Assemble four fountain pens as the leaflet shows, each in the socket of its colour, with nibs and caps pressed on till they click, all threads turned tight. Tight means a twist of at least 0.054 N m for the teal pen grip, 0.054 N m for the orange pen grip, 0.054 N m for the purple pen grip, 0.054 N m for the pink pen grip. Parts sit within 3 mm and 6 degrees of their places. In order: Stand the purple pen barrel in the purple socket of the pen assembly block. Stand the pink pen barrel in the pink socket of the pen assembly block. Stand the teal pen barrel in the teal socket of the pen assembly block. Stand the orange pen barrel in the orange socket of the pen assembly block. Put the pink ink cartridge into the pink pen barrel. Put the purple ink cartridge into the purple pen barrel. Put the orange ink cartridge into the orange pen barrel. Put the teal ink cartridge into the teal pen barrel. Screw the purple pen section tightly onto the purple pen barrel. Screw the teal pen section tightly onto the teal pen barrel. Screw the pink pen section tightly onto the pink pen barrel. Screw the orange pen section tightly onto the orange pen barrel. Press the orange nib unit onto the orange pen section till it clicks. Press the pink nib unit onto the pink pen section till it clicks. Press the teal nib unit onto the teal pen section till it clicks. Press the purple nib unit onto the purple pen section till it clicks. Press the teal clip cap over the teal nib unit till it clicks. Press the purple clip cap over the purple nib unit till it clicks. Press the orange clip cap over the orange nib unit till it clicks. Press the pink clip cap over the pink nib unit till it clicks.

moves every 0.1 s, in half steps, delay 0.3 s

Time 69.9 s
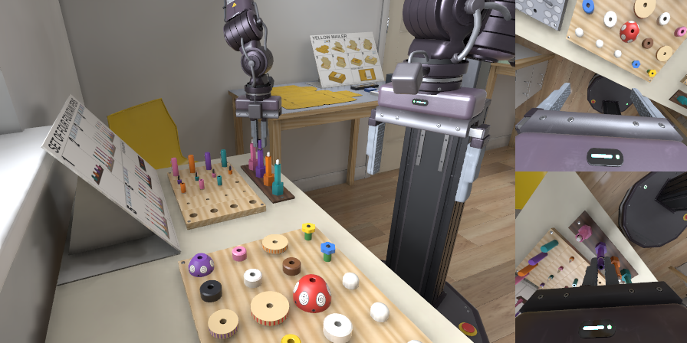C525 R501585463500600500594500465011e489461514 L554560352500600500431500573110e625520403

R502500501500614500500
R504500501502614501500e499502498
R504498501502614501500
R502498499500612500500
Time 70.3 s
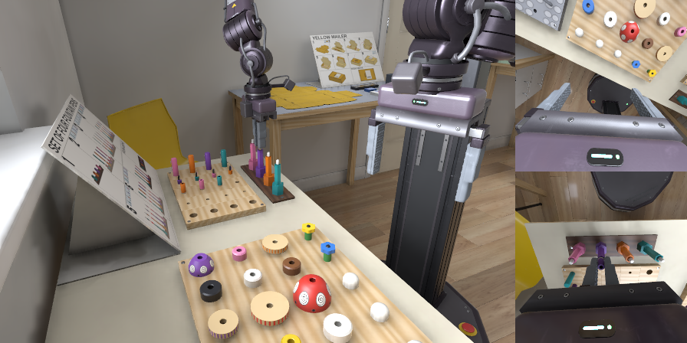C525 R501585463501600500533500406011e491462516 L554560352500600500431500573110e625520403

R502500501500612500500
R502500501500614500500
R502498501500614500500
R502498501500614500500
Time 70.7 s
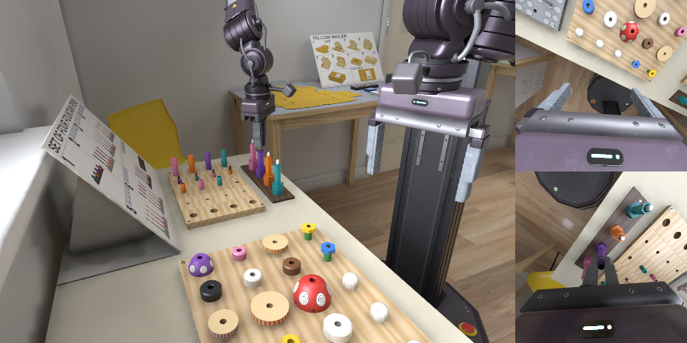C525 R501586463500600500449500414011e491462517 L553560352500600500431500573110e625520403

R502498499500614500500
R504498499500614500500e499502498
R504500501500612500500
R502500501500612500500
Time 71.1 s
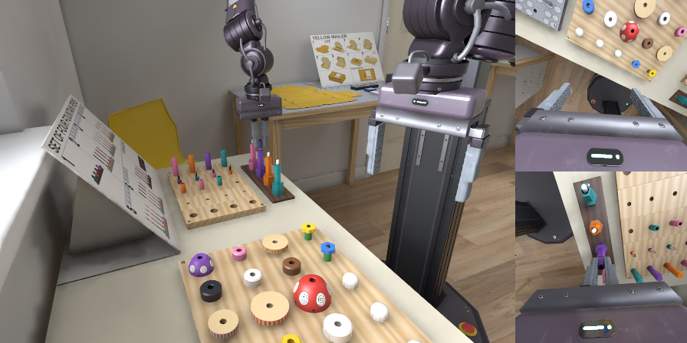C525 R501586463500600499401500484011e493464518 L554560352500600500431500573110e625520403

R502498501501614498500
R502498501500606500510
R502498501500566500508
hold
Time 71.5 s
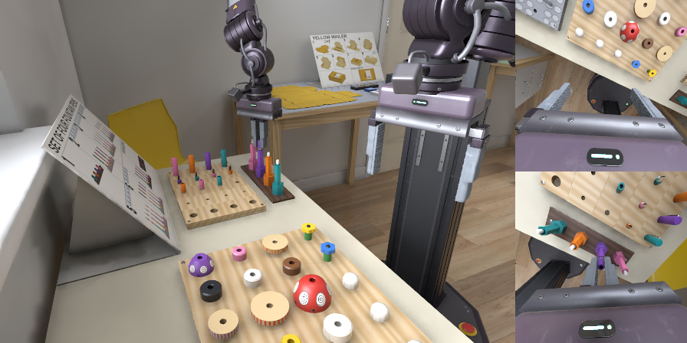C525 R501586463499600500424500565011e493464518 L554560352500600500431500573110e625520403

hold
R502498499500500500500
hold
R502500499500492500500
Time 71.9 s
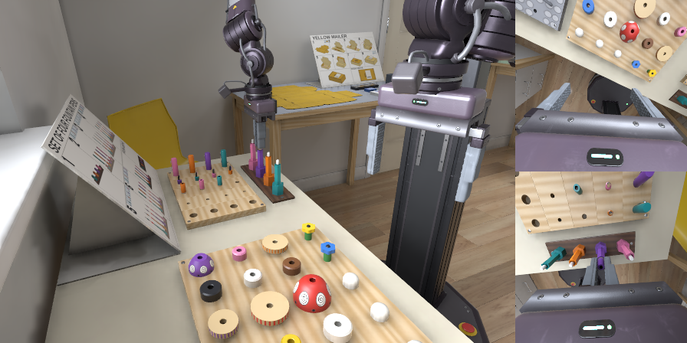C525 R501586463500600500466500594011e494465519 L554560352500600500431500573110e625520403

R504500501500452500500
R504498501499408502500
R502498501499390502500e494494492
R502498501500386500500
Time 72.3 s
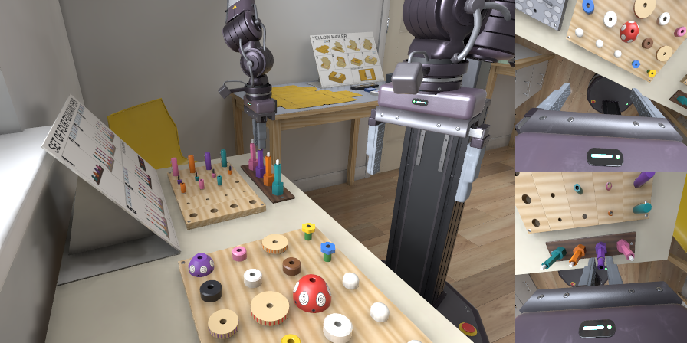C525 R501586463500600500464500593019e494465519 L554560352500600500431500573110e625520403

R501498498500386500500
R504500499500386500500
R502498499500386500500
R502498501500386500500
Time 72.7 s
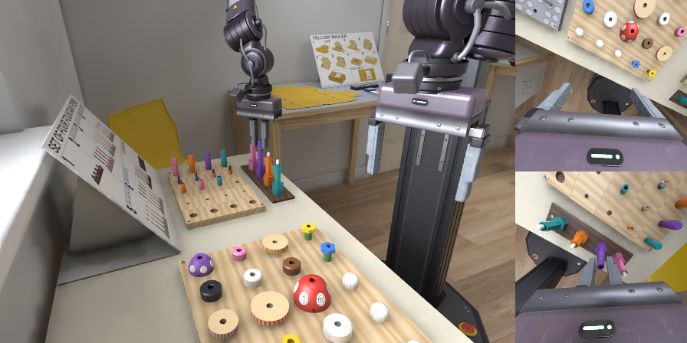C525 R501586463500600500409500541019e493464518 L554560352500600500431500573110e625520403

R504498501499386502500e492492492
R502498501499388502500
R502498501500386500500
R502498501500386500500
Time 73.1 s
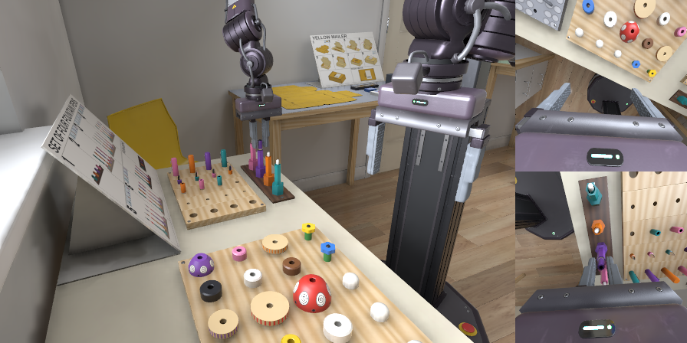C525 R501586463501600500410501456019e492464517 L554560352500600500431500573110e625520403

R502498501499386502500
R502498501499386502500
R504500501500388500500
R502498499500388500500e491494487
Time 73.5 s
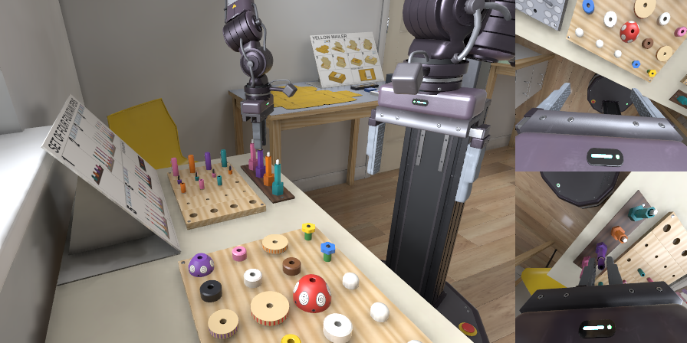C525 R501586463501600500476500403019e491462516 L554560352500600500431500573110e625520403

R502498499500386500500
R502498499500386500500
R504498501500386500500
R502498501500386500500
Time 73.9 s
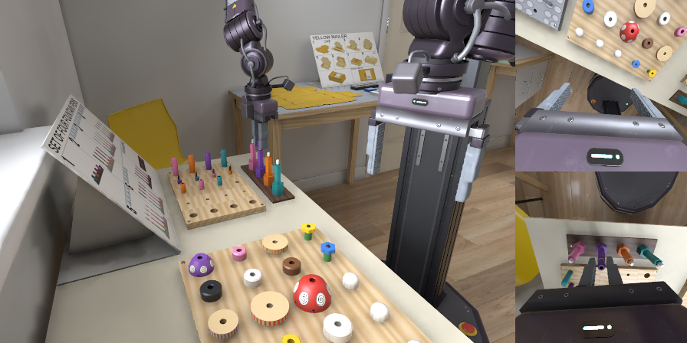C525 R501586463500600500559500419019e490461515 L554560352500600500431500573110e625520403

R502500501500386500500e493496488
R502500501500396500481
R502498501499436502500
R502498501500478500500
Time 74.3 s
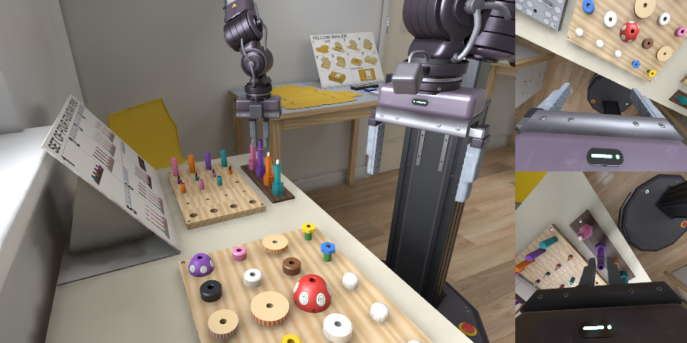C525 R501586463500600500600500494019e489461513 L554560352500600500431500573110e625520403

hold
hold
hold
hold
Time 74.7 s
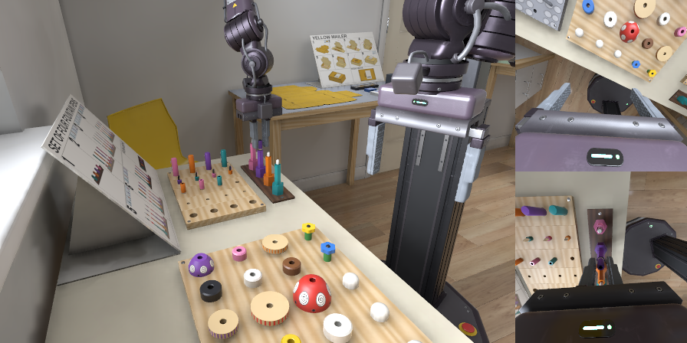C525 R501586463500600500590500543015e488460512 L554560352500600500431500573110e625520403

hold
R502498499499548502500
R502498501499596502500
R502498501500612500500
R502498501500614500500e501502502
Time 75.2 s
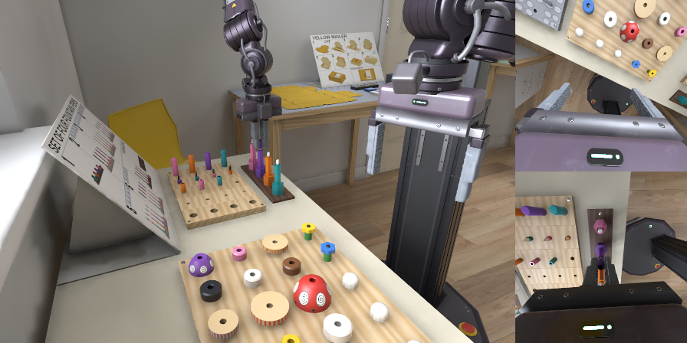C525 R501586463500600501592499538011e488460512 L554560352500600500431500573110e625520403

R502498499499614502500
R502498499499614502500
R502498501500612500500
R502498501500614500500
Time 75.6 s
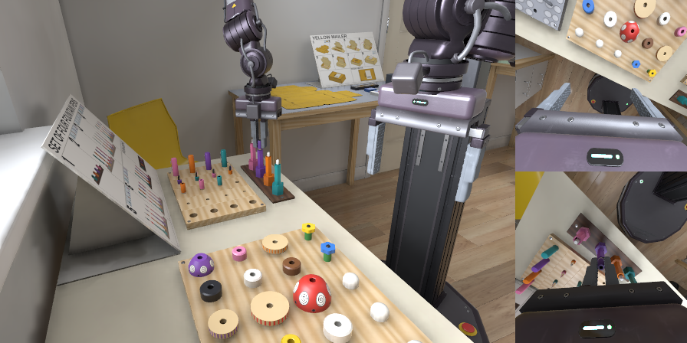C525 R501586463501600500589500455011e489461514 L554560352500600500431500573110e625520403

R502498501500614500500
R502500501500612500500e500500500
R502500501502614501500
R502498501502614501500
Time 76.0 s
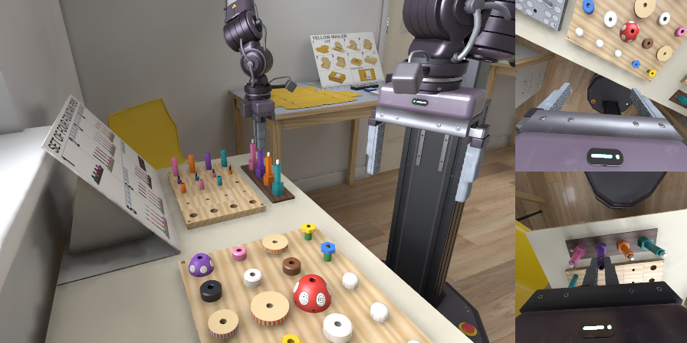C525 R501586463501600500523500403011e490462516 L554560352500600500431500573110e625520403

R502498501500614500500
R502498501500614500500
R504498501500614500500
R504500501500614500500
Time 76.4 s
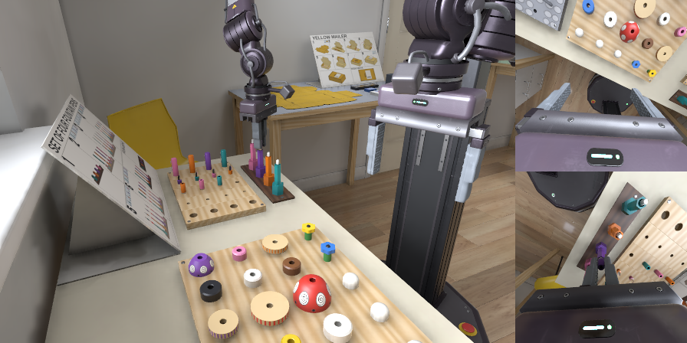C525 R501586463500600500440500420011e491463516 L554560352500600500431500573110e625520403

R504500501500614500500
R502498501501612498500e501504498
R502498501501612498500
R504498499500614500500
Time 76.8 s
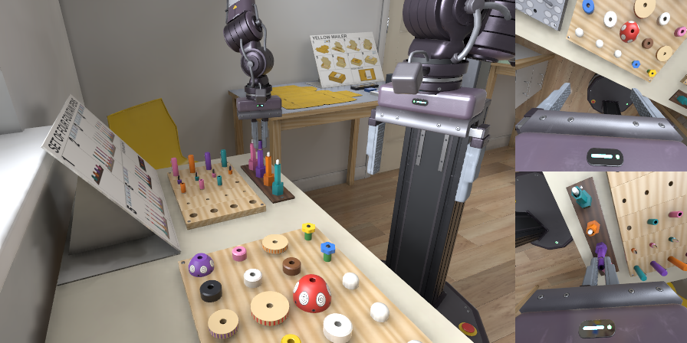C525 R501586463500600499400500496011e493464518 L554560352500600500431500573110e625520403

R504498499500614500500
R502498499500606500500
R502498501500568500500
R502500501500524500500
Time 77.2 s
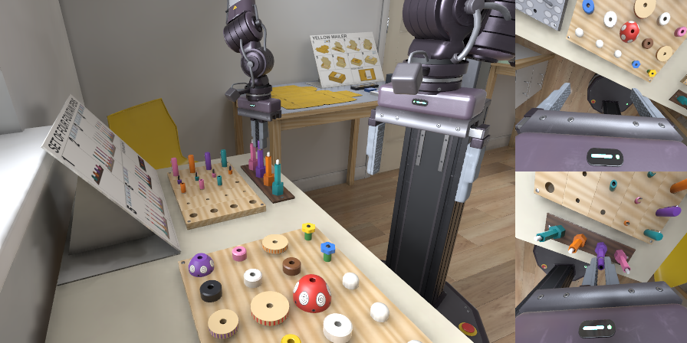C525 R501586463500600500432500573012e493465519 L554560352500600500431500573110e625520403

hold
hold
R502498501500488500500
R502498501500478500516e494496492
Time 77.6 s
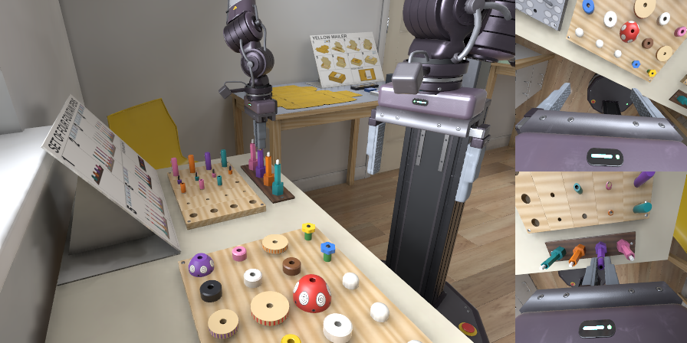C525 R501586463500600500466500594011e494465519 L554560352500600500431500573110e625520403

R502498501500484500500
hold
hold
hold
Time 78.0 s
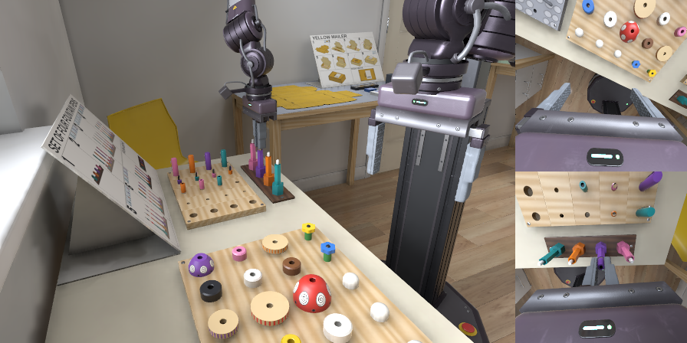C525 R501586463500600500457500590011e493465519 L554560352500600500431500573110e625520403

hold
R502496499500492500500
R502476499500452500500
R502454499499410502500
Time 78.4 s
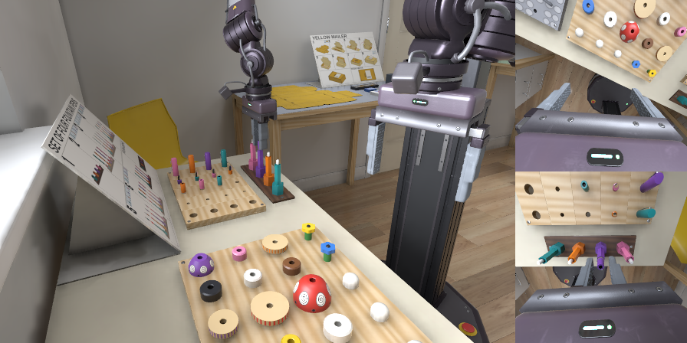C525 R501586463500600500456500590027e493465519 L554560352500600500431500573110e625520403

R495458495499392502500
R488474490500388500500
R478486483500386500500
R472496480502386501500
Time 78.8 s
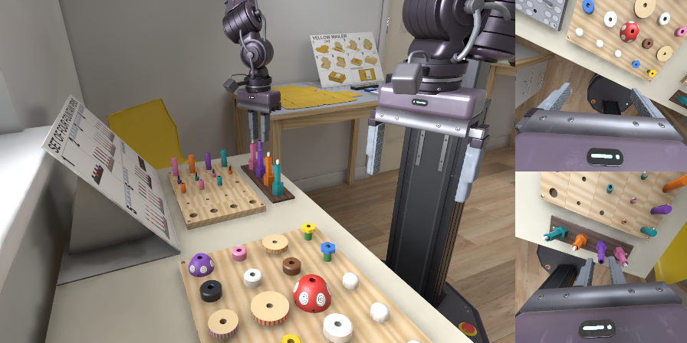C525 R501580463500600499420500560027e493462520 L554560352500600500431500573110e625520403

R470502479502388501500
R470504479500388500500e485504473
R470506479499388502500
R471508477499388502500
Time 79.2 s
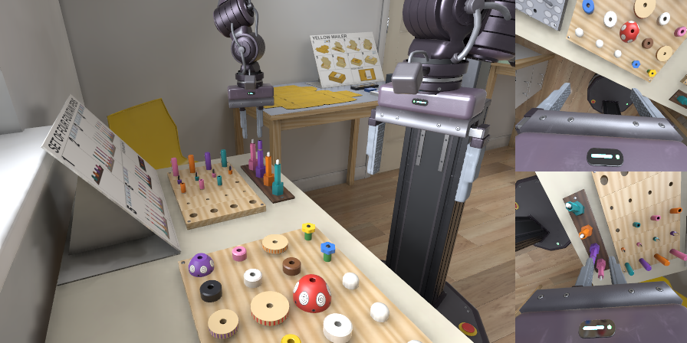C525 R495578459500600500403500477027e492461519 L554560352500600500431500573110e625520403

R474512480500388500500
R474514480500386500500
R472514480500386500500e484502467
R472516480500388500500
